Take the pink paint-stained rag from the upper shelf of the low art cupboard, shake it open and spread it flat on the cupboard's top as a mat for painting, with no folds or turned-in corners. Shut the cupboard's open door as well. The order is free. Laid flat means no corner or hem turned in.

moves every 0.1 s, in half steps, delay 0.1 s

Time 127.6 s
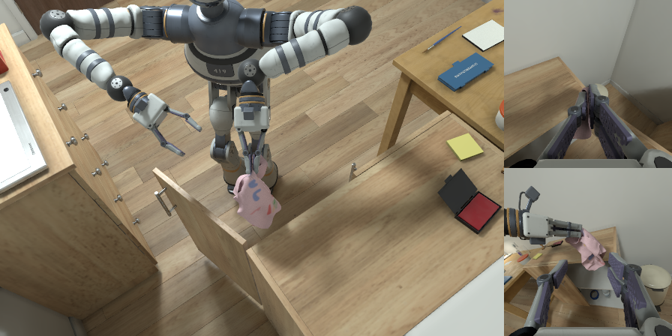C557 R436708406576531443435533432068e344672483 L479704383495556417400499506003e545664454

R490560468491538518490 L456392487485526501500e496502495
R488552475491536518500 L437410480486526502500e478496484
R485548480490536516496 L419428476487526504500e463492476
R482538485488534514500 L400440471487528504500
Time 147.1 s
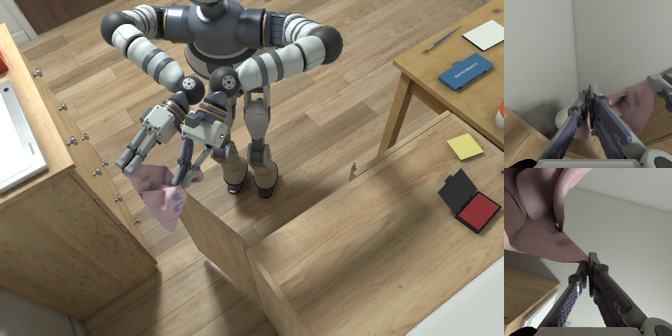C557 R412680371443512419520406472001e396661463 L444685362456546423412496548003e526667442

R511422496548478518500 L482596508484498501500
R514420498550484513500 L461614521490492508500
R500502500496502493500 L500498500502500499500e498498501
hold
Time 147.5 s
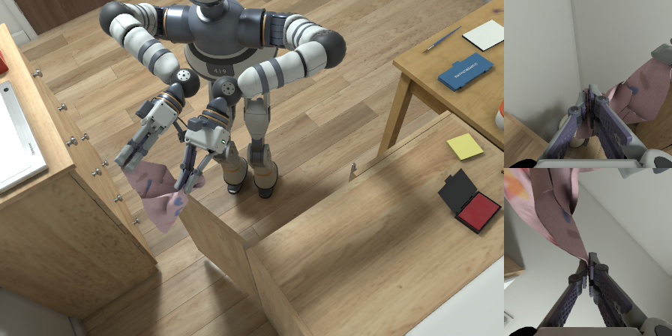C557 R414670369452513413556428459001e396657466 L443693362457541420412501548003e528670441

hold
L504498492
hold
hold
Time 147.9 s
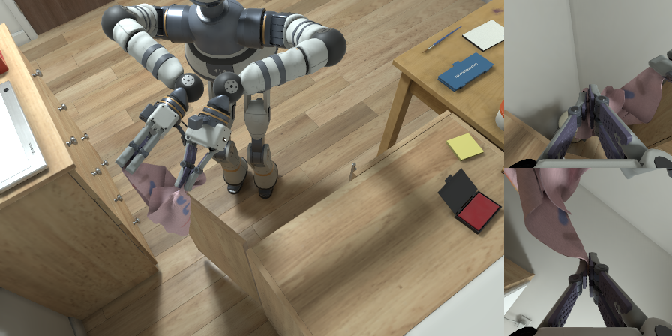C557 R414676369447509416544418463001e397659465 L444686362456543421413502549003e527668441

hold
hold
hold
L500500500498500501500
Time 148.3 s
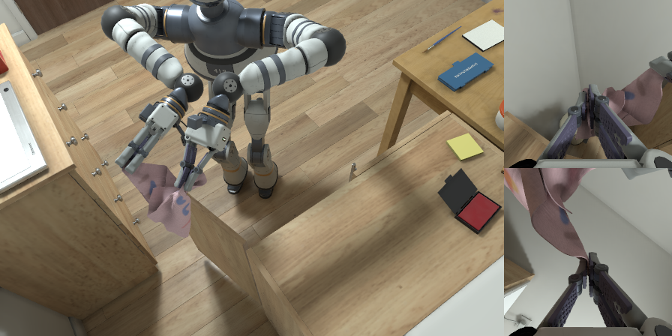C557 R414676369447509416544418463001e397659465 L444686361457542420413502549003e527668441

L500500500
hold
hold
hold
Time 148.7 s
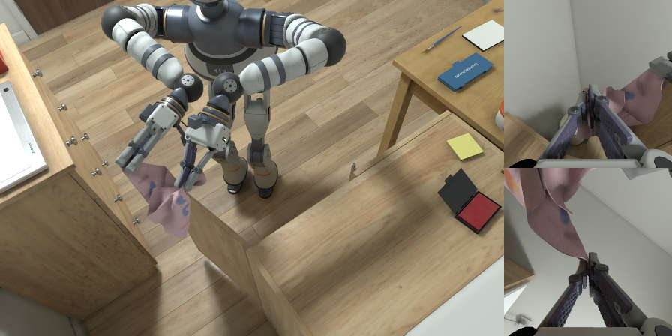C557 R414676369447509416544418463001e397659465 L444686361457541420413502549003e528668441

hold
hold
hold
hold
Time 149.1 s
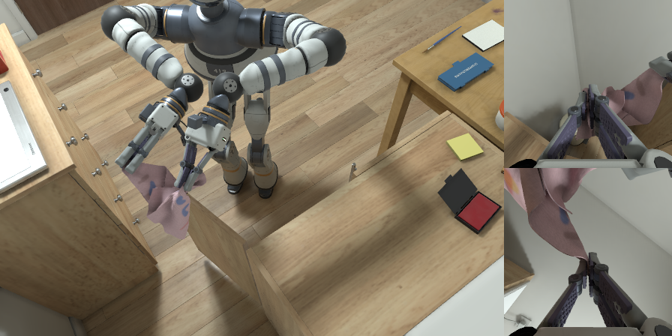C557 R414676369447509416544418464001e397659465 L444686361457541420413502549003e528668441

hold
hold
hold
hold
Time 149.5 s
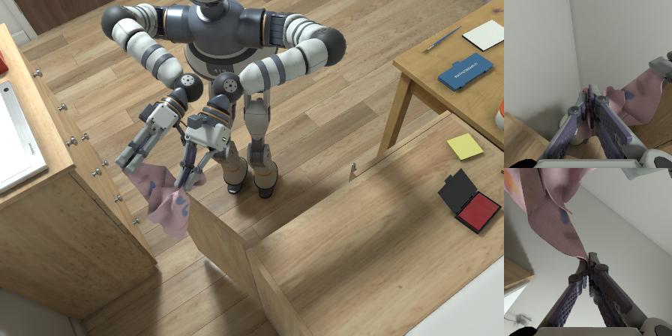C557 R414676369447509416544418464001e397659465 L444686361457541420413502549003e528668441

hold
hold
hold
hold
hold
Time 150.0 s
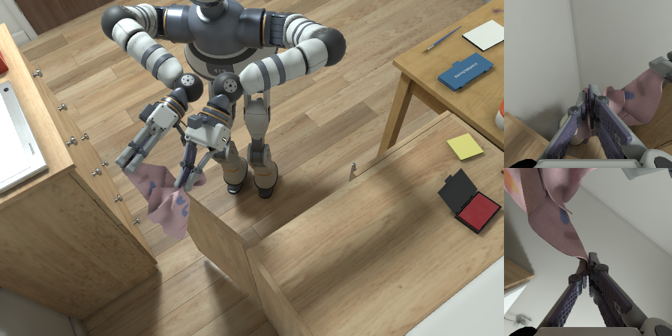C557 R414676369447509416544418464001e397659465 L444686361457541420413502549003e528668441

R490492503503496497500 L508502499500500500533
R482484504508490498500 L516506499
R478472505513484502500 L527510498
R484466503516480510500 L532514496
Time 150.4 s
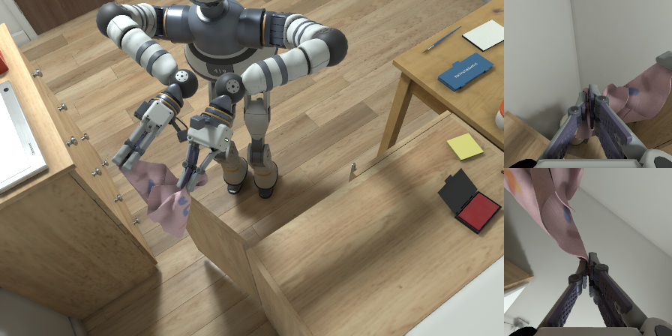C557 R411673370451513414546419463001e392656467 L447687361457541420413502549003e530669442

R497462499521482520500 L534518495
R510460497523484526500 L532522496498498501500
R517460494523486532500 L521526500496496501500
R520458496521486533500 L509532503495494504500
